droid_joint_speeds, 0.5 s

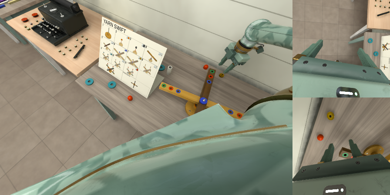R joints 35 82 -55 74 117 -77 -68, 353 -604 125, 3 9 -100, -97 22 -1, 48. L joints 68 81 -59 132 94 -104 -78, 419 383 333, 47 18 -86, 35 -94 -1, 110. Torso joints 420. Base. Camera 99 -25 638, 43 -18 -89, -39 -92 0

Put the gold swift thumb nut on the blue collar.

[-0.09, -0.07, 0.02, -0.34, 0.30, 0.18, 0.17, 0.57, 0.00, 0.00, 0.00, 0.00, 0.00, 0.00, 0.00, 0.00, 0.000, 0.000, 0.000, 0.000]
